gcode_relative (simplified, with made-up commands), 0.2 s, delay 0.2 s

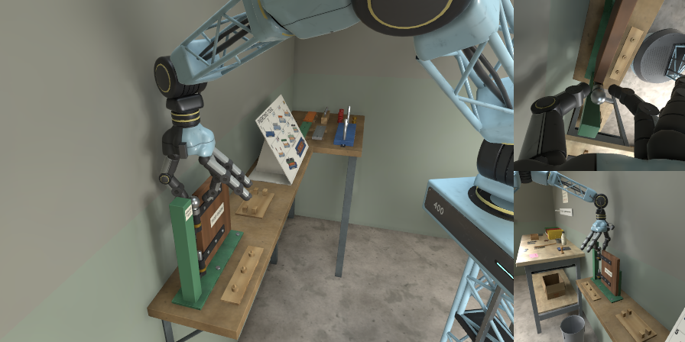R 715 -176 258, -1 0 -100, -99 11 1, 31, tips 0 -28 175, 30 125 157, 0 26 178, -30 125 157. Camera 633 538 668, -8 -89 -45, -99 10 -1

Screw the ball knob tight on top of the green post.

G91 G1 X1.4 Y5.3 Z-2.0 A0.0 B0.0 C-0.2 S11.4
M100 (thumb) 0.0 1.4 0.0
M100 (middle) 0.0 -2.0 0.0
